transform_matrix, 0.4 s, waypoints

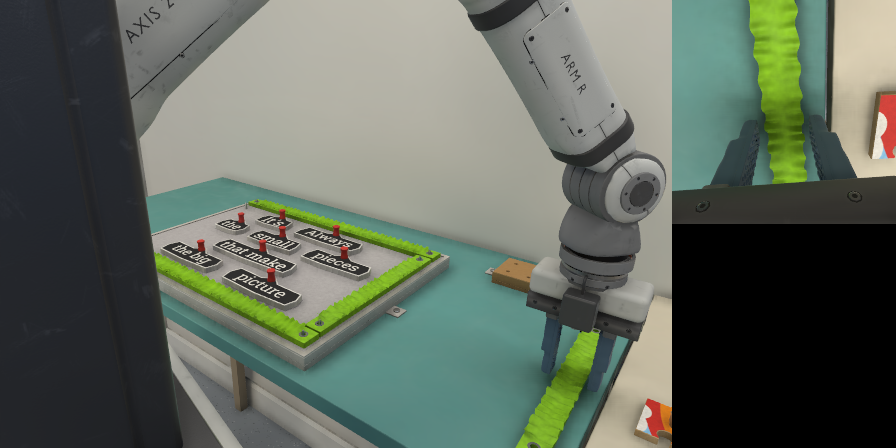R -174 -507 824, 0 0 -100, -97 -26 0, 39. Base. Camera -386 -16 1183, 75 -55 -36, -59 -81 0
matrix: 0.256 -0.967 0.004 -0.174 -0.967 -0.256 0.002 -0.507 -0.001 -0.005 -1.000 0.824; gripper: 0.039
base: 0.000 0.000 0.000

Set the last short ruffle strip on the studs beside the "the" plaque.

matrix: 0.256 -0.967 0.004 -0.174 -0.967 -0.256 0.001 -0.508 0.000 -0.004 -1.000 0.815
base: 0.000 0.000 0.001
